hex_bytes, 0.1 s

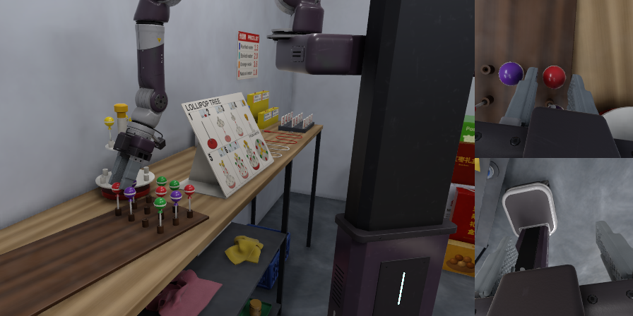R 501 78 1238, 0 100 0, 98 0 22, 94. L -282 311 816, -30 88 -37, -76 1 65, 38. Base. Camera 401, 1 28 96, 100 -3 0

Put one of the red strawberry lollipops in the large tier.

8008008008008008000007F97F983B800800800992800800800
